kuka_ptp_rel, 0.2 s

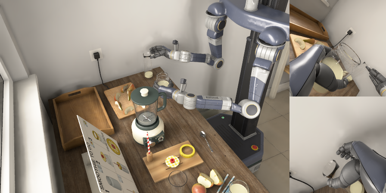R joints -7 -3 2 117 -72 -74 143, 450 -379 180, 88 -41 -22, -42 -91 3, 72, tips 15 3 124, 22 90 125, 4 90 125, -13 91 122, -27 91 109. L joints 26 40 -59 73 110 -45 9, 530 -83 163, -35 -93 -13, -94 35 -1, 57, tips 19 -11 124, 20 -83 124, 4 -82 125, -13 -85 122, -28 -92 108. Torso joints 506. Base. Camera 1087 993 1067, -29 -71 -64, -90 43 -7

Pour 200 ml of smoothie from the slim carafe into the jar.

R: PTP_REL {A1 0.07, A2 0.76, A3 0.06, A4 0.47, A5 0.13, A6 -0.59, A7 -1.02}
R: GRIP(72.0)
L: PTP_REL {A1 -0.34, A2 0.63, A3 0.39, A4 -0.38, A5 0.61, A6 -0.97, A7 -0.25}
L: GRIP(41.9)
L: SET_ring({ring_x 0.6, ring_y 1.4, ring_z 0.1})
L: SET_little({little_x 0.0, little_y 1.3, little_z 0.5})
